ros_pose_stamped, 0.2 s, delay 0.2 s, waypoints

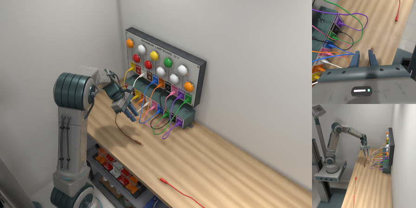R 469 137 142, 25 -49 -84, -89 -45 -1, 27. Base. Camera -45 -487 960, 53 51 -68, 69 -72 1
pose: {position: {x: 0.4692, y: 0.1368, z: 0.1418}, orientation: {x: 0.815, y: -0.505, z: 0.244, w: 0.148}}
gripper: {position: 0.0267}
base: {forward: 0.0000, left: 0.0000, turn_left: 0.000}

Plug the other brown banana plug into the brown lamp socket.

pose: {position: {x: 0.4475, y: 0.0978, z: 0.0568}, orientation: {x: 0.760, y: -0.578, z: 0.237, w: 0.179}}
base: {forward: 0.0003, left: 0.0000, turn_left: 0.000}
